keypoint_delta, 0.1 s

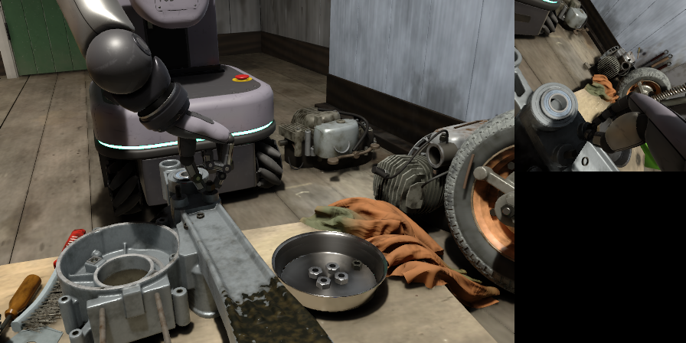R -75 255 566, 0 100 0, 89 0 47, 2, tips 14 29 104, 14 51 105, 6 37 55, -9 35 49. Camera 465, -1 39 92, 100 4 0

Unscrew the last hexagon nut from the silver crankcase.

R500500500493500506506500495t500498500m500500501r500500501
